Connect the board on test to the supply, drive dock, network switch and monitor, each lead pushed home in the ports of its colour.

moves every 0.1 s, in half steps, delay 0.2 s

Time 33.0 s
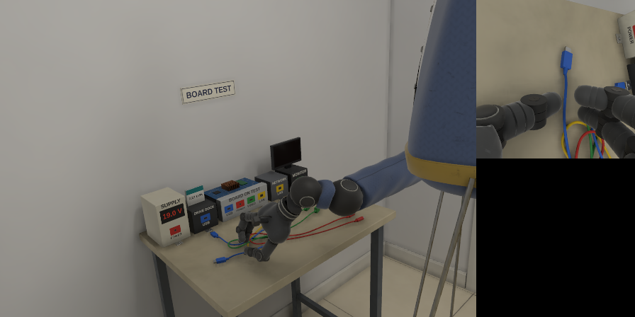C517 R493633472440574532474445579014t500495671i515527660m485537678e647584503

Rt500501501
Rt500505499
hold
hold
hold
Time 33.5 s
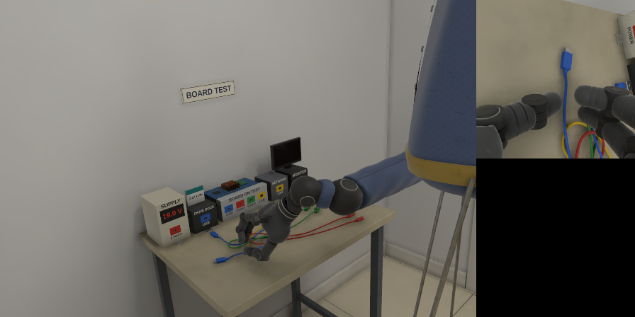C517 R493633472440574532474445579011t500498671i515527660m485537678e647584503

hold
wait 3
R494490505502490494500t500472501i500498500m500501487e522508484
R488482513503482490500t500468494m500498482e535514469
R488480519504478489500t500470487m500497485
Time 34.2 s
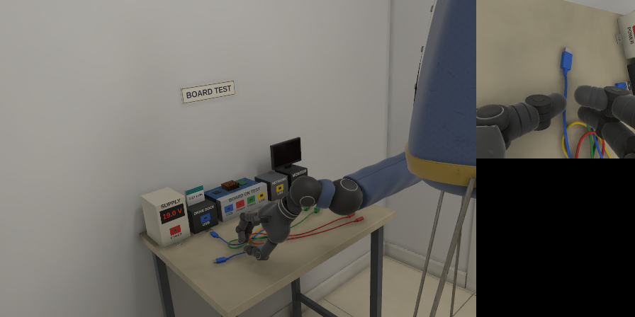C517 R492633472440574530471445578015t500494671i515527660m485535675e648584502

R487482521504476489500t500488489m500493493
R487486521504476489500t500498494m500492498
R486488519504476489500t500503498m500494499
R486492519504474487500t500502501m500499500
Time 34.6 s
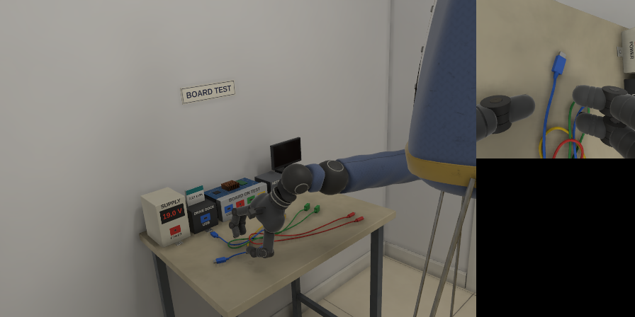C517 R489629477442578523454445570037t500468659i515525660m485529660e652589493

R485494522504474487500t500504498i500495498m500494498e455540423
R485496522504474487500t500504500i500499500m500499500
R484496524505472485500t500507497i500496498m500495498
R482498524505470483500t500501501i500502501m500501501e404522459
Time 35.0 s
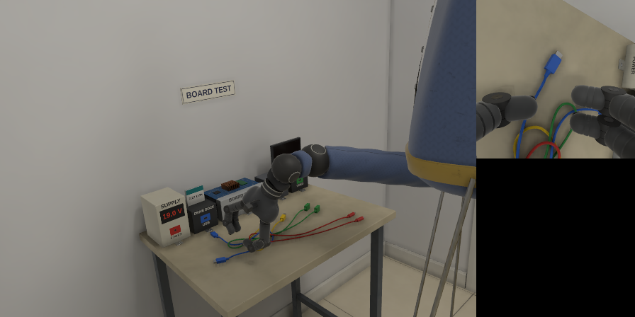C517 R486628482446582516438448559029t500472658i515523659m485524659e645596479

R481496526505468483500e394504502
R479496527505468483500e394490531
R479496527505470483500e402476557
R478496522505472483500e424452602
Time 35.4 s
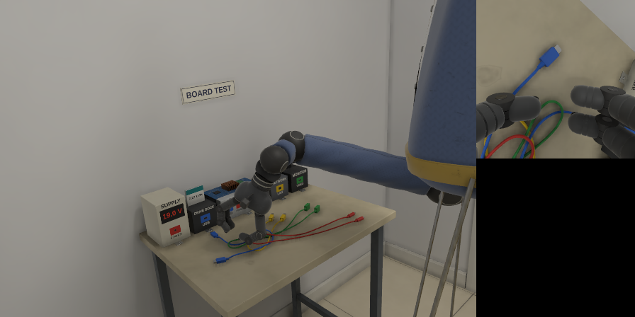C517 R483628488452587508422453541028t500474659i515524660m485524660e627598477

R481496521505474485500e444424644
R486496525503474484500e454412653
R485496527503474484500e455408637
R481494526503470484500e447406622
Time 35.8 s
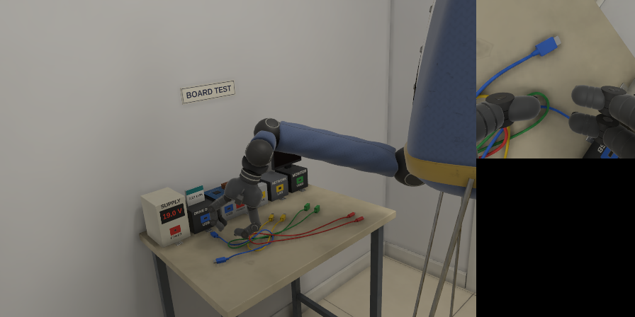C517 R479628492460592503411460523029t500473659i515525660m485525660e615586501

R479494527505468483500e442402612
R480496529505466483500e438402598
R479496533505466483500e436400585
R478496535504464482500e429400572
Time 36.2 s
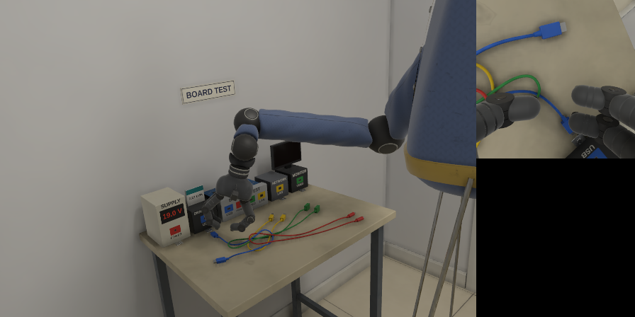C517 R475628498470596499404470501029t500473659i515525660m485525660e603567523

R477494535504464480500e423400559
R474496536507462479500e413400548
R471498539507458479500e407400536
R472504537507458479500e409410522
